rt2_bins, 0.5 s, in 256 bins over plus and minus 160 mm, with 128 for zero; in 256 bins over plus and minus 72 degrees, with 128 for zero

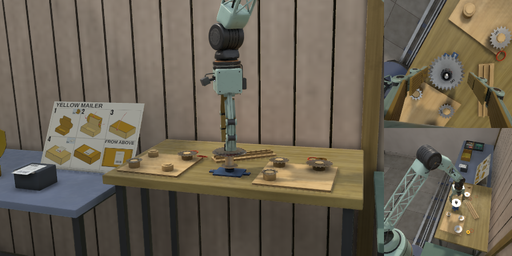R 654 -437 114, 0 0 -100, 42 -91 0, 114. Base. Camera 228 912 463, 37 -90 -21, -93 -37 -4

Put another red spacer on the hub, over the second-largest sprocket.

0 182 74 153 128 128 114 158 128 128 128
